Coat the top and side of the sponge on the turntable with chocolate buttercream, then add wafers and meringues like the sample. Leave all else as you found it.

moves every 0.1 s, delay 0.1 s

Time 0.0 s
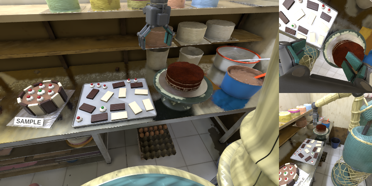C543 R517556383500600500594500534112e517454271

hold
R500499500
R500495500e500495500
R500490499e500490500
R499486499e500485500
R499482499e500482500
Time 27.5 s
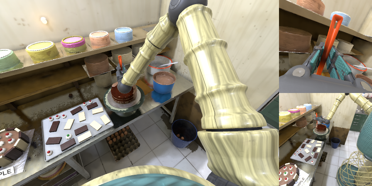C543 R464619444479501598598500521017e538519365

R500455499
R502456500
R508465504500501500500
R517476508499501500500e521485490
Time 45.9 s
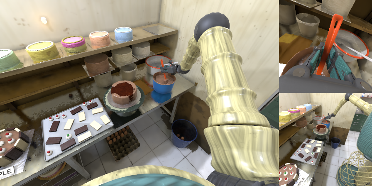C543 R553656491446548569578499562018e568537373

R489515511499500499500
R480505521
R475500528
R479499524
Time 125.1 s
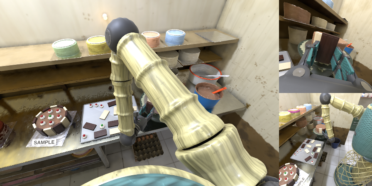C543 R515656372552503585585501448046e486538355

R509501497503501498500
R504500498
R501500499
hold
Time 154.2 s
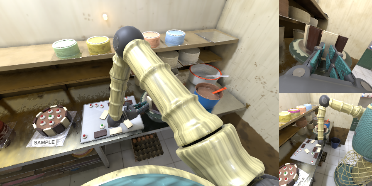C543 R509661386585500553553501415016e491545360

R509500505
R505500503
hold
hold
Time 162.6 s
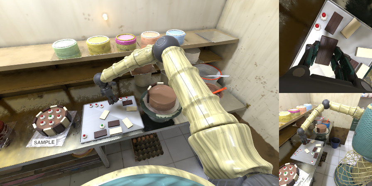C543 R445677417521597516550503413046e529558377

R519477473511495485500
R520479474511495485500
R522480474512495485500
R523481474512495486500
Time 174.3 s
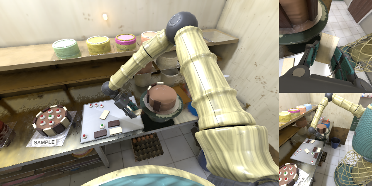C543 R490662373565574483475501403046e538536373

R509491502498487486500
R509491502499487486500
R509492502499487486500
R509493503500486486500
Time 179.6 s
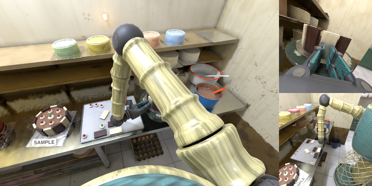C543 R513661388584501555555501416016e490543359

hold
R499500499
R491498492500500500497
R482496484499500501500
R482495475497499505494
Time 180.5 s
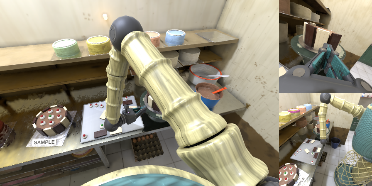C543 R507659375580514558558501419000e491535357

R527499496492496511500
R522504500494497507500
R513509502497499504500
R506512502
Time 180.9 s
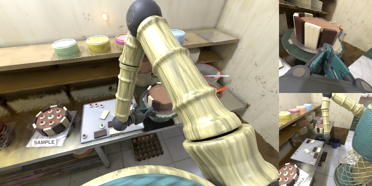C543 R517659372573533560563501422000e504526360

R500511503
R494507505499502500500
R488502509499505500500
R482502516500507500500
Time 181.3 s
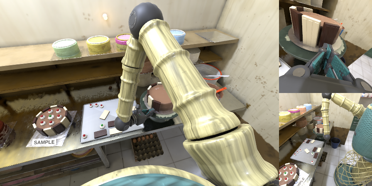C543 R518663374573535558562501422000e506529362

R478503522500508500500
R478503526500509501500e503509505
R480503528500509501500e504510506
R483503530500509501500
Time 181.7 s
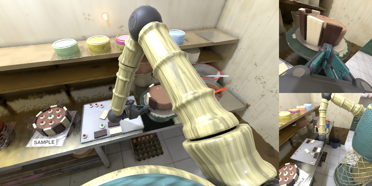C543 R509663382580534549551501414000e506531363

R486503531500509501500
R489503533500509501500
R492503533500508501500
R496503531500507501500
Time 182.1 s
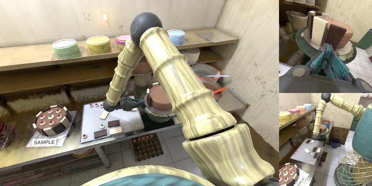C543 R502662395587535536538501408000e507536365

R498503525499506501500
R500503517499504500500
R500503510500502500500
R500503504
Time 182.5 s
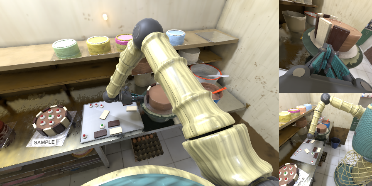C543 R501662406590535527529500404000e508541367

R500503501500500501500
hold
hold
R495491499
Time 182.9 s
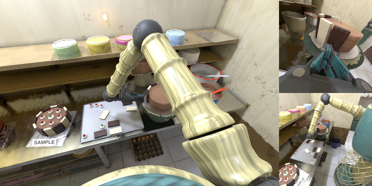C543 R501662407590535527528501404000e508541367

R489481497499500502510
R486479490499500505508
R485485480499500509517
R484496470498500514500
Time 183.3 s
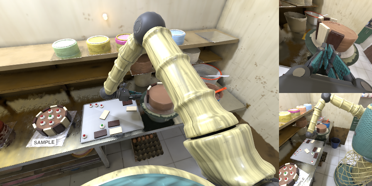C543 R496656404588540527529501404006e509535366

R482504464498500517520
R479508462497500518500
R476510462496499519529
R473512464495499519500
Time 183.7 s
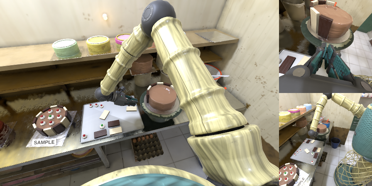C543 R488657388575561526529505404014e516528365

R471513466494499519517
R469515468494499519500
R467516471494500519506
R463517473493499519500
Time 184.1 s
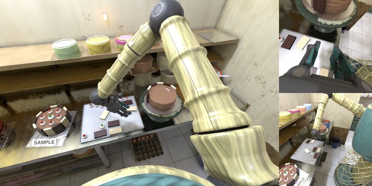C543 R475663374554581521530505405045e523527366

R461519475492499519504
R460521477492499518500
R457522480491499518503
R454524482491500518500
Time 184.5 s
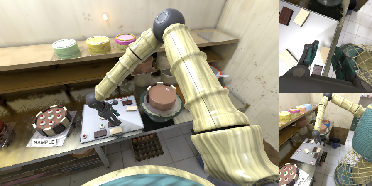C543 R457671363530594512530503405053e527534370

R453525484490500518500
R451526487490500518500
R452526490490500517500
R458522492492500514500
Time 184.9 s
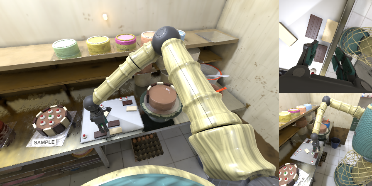C543 R437681357506600498530496405054e527549375

R468517495494500510500
R480511498496500507500
R490506499498501504500
R496503499
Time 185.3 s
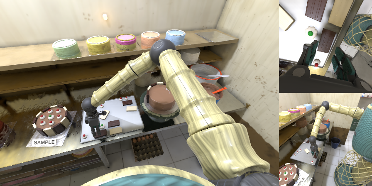C543 R425688355494599489531492405054e526562377

hold
hold
hold
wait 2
R499507500
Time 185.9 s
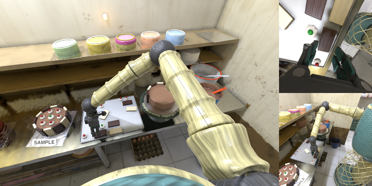C543 R425688355493599489531492405054e526563377

R499515500
R499520499
R498518500
R499514499500499500500
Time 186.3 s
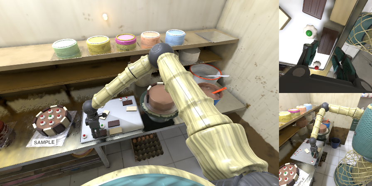C543 R424694355493599489530492405054e524567377

R499509499
hold
hold
R501500500500500500488
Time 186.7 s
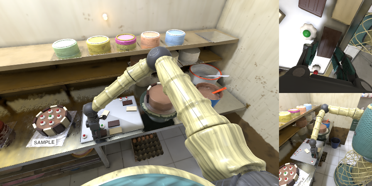C543 R424698355493599489531492405054e523570377

hold
R500500500
hold
R500499500
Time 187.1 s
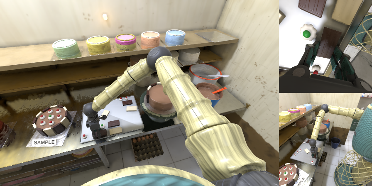C543 R424698355493599489531492405047e523570377

R500493500500500500493
R502484500
R507471500500499498504
R513462499500497496500
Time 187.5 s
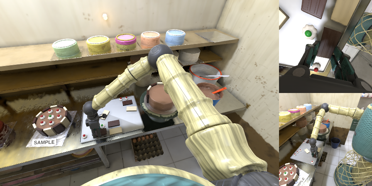C543 R425693355493599489531492405046e524567377

R521464498500494491500
R530471497500492487500
R534476498501491485500
R535479498502490484500
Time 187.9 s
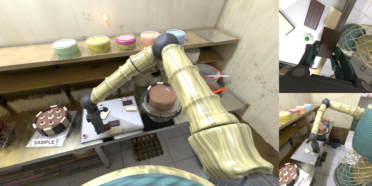C543 R435679354508599490539488409046e528555376

R535481499504489484500
R536482500505489484500
R536484501506490484500
R535485502507490485500
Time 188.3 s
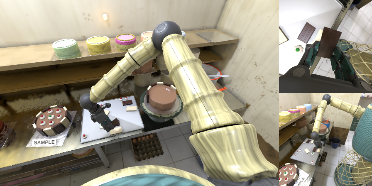C543 R451671354530595500549484414046e527544373

R535487503508489485500
R535488504509489486500
R533489505510490487500
R534490505510490487500
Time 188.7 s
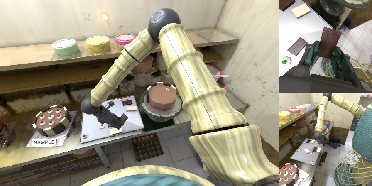C543 R466666356547586518559484421046e522533369

R534492506511490487500
R533492507512491488500
R533493506512491488500
R534494507513491489500
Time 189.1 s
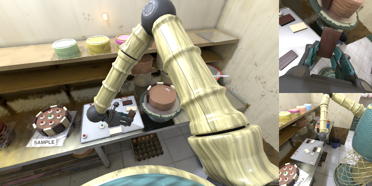C543 R481662359557572538567486427046e516526364

R533495508514491490500
R533495509514491490500
R532496508514491490500
R533497508515492491500
